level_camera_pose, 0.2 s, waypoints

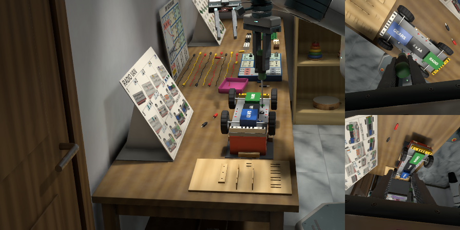R 188 444 1979, -1 75 -66, 100 0 -1, 52. L 271 478 1653, 1 100 -1, -56 1 83, 29. Base. Camera 760, -2 36 93, 100 6 0
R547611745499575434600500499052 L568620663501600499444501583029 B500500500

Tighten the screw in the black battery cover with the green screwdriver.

L568619666501600499408501539019
